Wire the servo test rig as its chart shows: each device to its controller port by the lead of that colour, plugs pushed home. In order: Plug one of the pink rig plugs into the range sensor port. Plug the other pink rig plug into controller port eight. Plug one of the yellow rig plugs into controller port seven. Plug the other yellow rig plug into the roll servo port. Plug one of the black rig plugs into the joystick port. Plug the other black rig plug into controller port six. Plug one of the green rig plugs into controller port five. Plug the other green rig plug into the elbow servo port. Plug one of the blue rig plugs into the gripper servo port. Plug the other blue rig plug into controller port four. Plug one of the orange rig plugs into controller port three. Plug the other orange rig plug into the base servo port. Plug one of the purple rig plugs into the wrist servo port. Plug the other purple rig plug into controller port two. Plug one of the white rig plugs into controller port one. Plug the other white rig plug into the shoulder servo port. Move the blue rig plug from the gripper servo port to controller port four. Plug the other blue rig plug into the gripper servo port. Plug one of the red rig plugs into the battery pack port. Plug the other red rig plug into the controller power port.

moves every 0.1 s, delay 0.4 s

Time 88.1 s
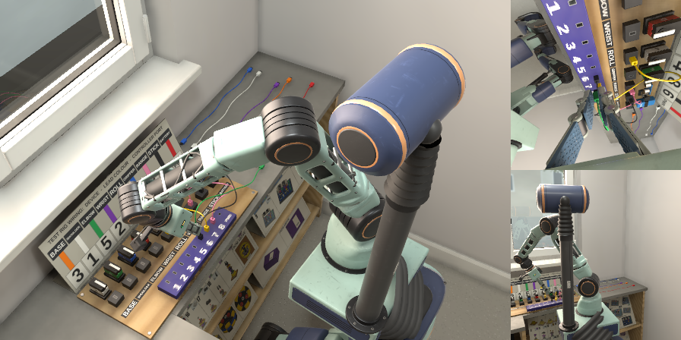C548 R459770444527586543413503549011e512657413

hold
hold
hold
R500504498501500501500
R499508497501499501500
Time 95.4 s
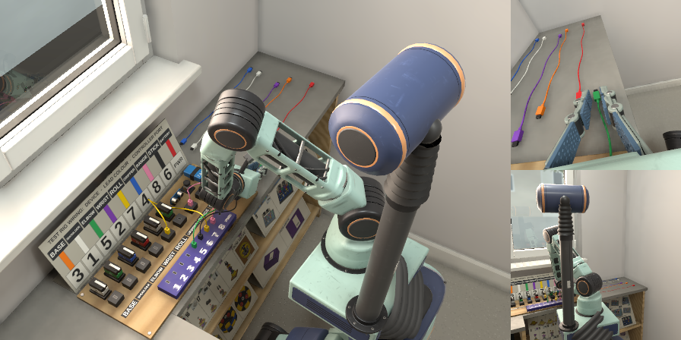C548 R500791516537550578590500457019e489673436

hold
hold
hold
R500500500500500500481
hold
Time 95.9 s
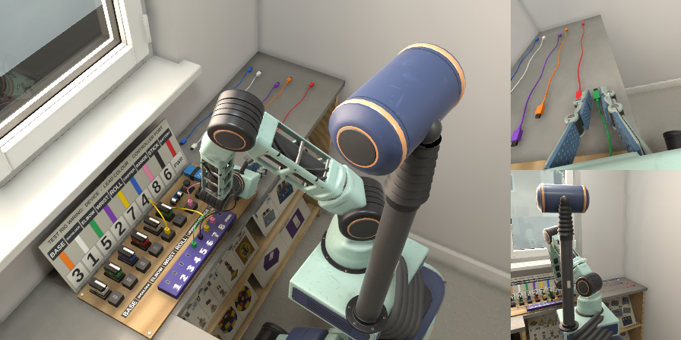C548 R500791516537550578590500457019e489673436

hold
hold
hold
hold
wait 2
R500495500500501502500
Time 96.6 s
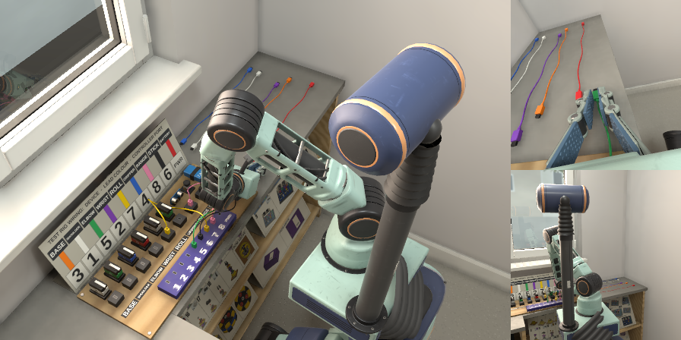C548 R500791516537550578590500457011e489673436

R498490498501504506500
R496482496503508512500
R493475493505512517500
R491470490506516521500
R488469487507518524500
R486472484507520525500
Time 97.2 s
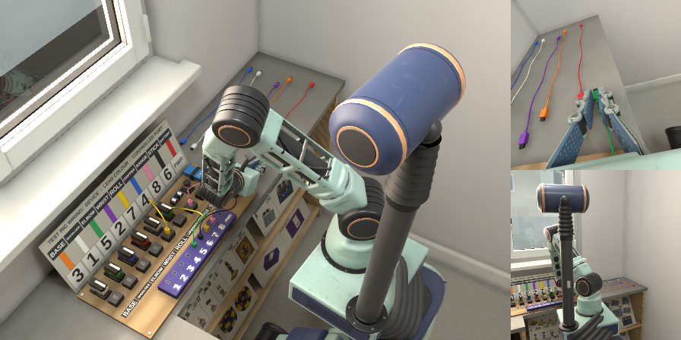C548 R500788515537552577588507453011e492670436

R484474483507521526500
R483475483507521526500
R484475482507520525500
R483477480507520524500
R480479479507522524500
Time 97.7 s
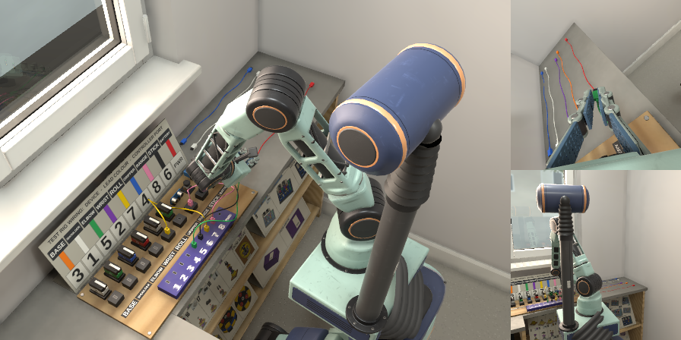C548 R493772508537559572557547432011e507657433

R476484475507524524500
R474490470507524522500
R470495465507525521500
R468498463507526521500
R467499462506526521500
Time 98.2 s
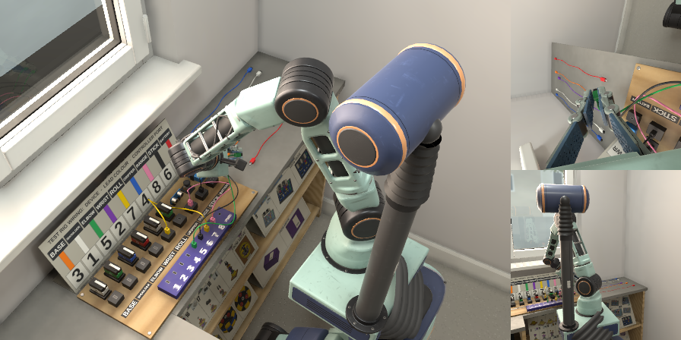C548 R483760497534567566499570429011e519651431

R468500462506526520500
R468500462506527520500
R467500462506526521500
R468499463506525521500
R468500463505526521500
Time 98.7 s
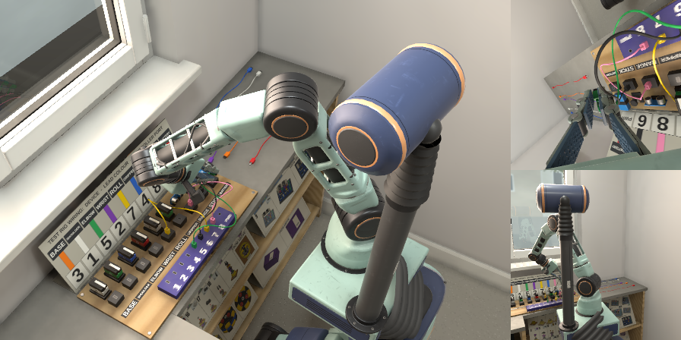C548 R467757477536573558441566453011e513654425

R467500462505526521500
R467500463506526520500e488513480
R467500462506526520500
R468501464506525520500
R472507468505521517500
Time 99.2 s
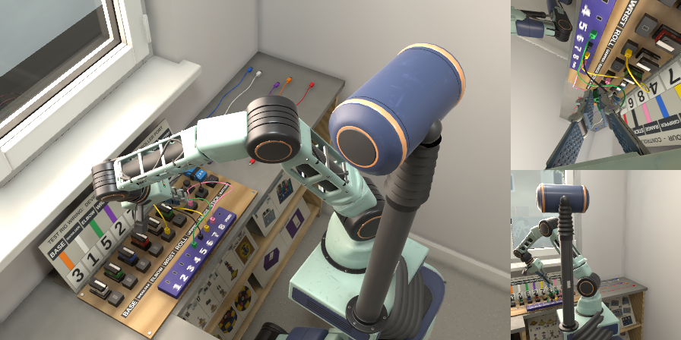C548 R449757456533581549408539498011e505660417

R476515472504517514500
R483525480502510509500
R488531487501505505500
R492534491
R494531493
